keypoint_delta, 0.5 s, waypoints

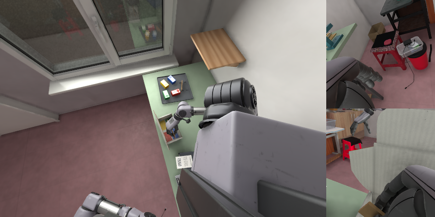R 78 814 114, 20 85 -49, -93 0 -37, 1, tips 15 40 124, 21 56 124, 5 55 124, -12 43 55, -28 40 51. L -319 854 -372, -9 100 -1, -78 -6 62, 96, tips 15 12 123, 26 -105 124, 5 -106 125, -16 -106 122, -40 -102 103. Base. Head -74 69. Camera 924, 0 93 36, 100 0 0

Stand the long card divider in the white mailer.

R515488449458534590467534593t501510497i499494498m500495498r500500500l500500500 L500500500 B500500500
